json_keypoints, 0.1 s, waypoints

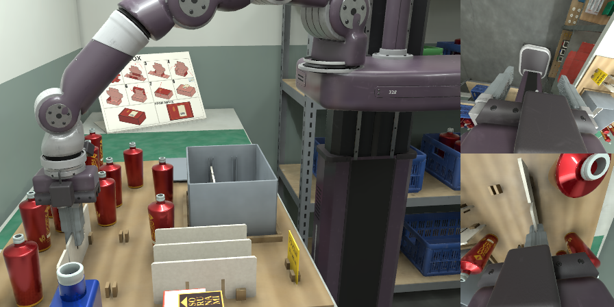R 225 -687 896, 0 0 -100, 0 -100 0, 3. L 351 12 1072, 0 0 -100, 0 -100 0, 94. Base. Camera 912 -492 1277, -94 11 -33, 11 99 0
{"right": {"points": [224.8, -687.4, 1016.1, 224.9, -675.5, 896.1, 224.9, -698.7, 896.0]}, "left": {"points": [350.7, 12.2, 1191.6, 350.8, -44.5, 1071.5, 350.7, 69.5, 1071.8]}, "base": [0.0, 0.0, 0.000]}

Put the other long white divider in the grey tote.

{"right": {"points": [225.1, -687.3, 1028.6, 224.9, -677.1, 908.6, 224.9, -697.3, 908.6]}, "left": {"points": [349.9, 12.6, 1191.9, 350.0, -44.2, 1071.8, 350.0, 69.8, 1072.0]}, "base": [0.1, -0.4, 0.000]}
